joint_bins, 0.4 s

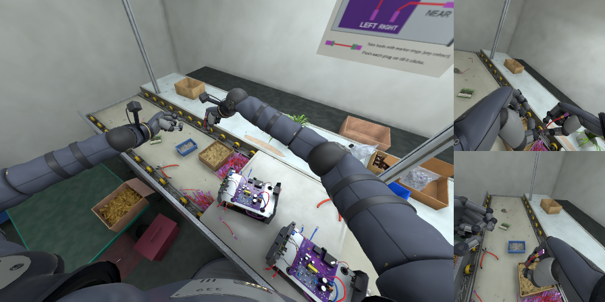R joints 72 3 -69 65 65 -58 41, 621 147 312, -21 37 -90, 91 42 -4, 0, tips 14 39 124, 17 55 125, 7 45 63, -10 43 56, -22 42 51. L joints 45 71 -55 118 28 -28 124, 585 228 371, 43 -79 -44, -88 -48 0, 8, tips 18 -30 107, 18 -63 108, 6 -44 74, -9 -40 66, -21 -39 60. Torso joints 760. Base. Head 6 49. Camera 128 8 744, 66 7 -75, 10 -100 0

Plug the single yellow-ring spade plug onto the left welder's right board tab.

128 128 128 128 128 128 128 0 128 128 128 128 128 128 128 128 128 128 128 128 128 128 128 128 128 128 128 128 128 128 24 128 128 128 128 128 128 128 128 128 128 128 128 128 128 128 128 128 128 133 128 128
